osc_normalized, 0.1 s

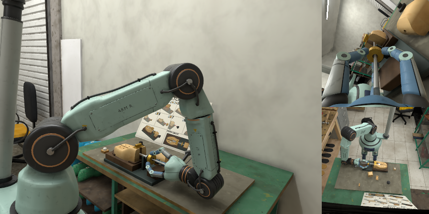R 363 10 81, 1 100 -2, -1 -2 -100, 33, tips 0 -25 147, 23 11 146, -20 11 146. Base. Camera -269 -555 465, 75 64 -20, 66 -75 5

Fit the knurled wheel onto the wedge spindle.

[0.000, 0.007, 0.000, 0.000, 0.000, 0.000, 0.74, 0.000, 0.000, 0.000, 0.000, 0.000, 0.000, 0.000, 0.000, 0.000, 0.000, 0.000, 0.000]
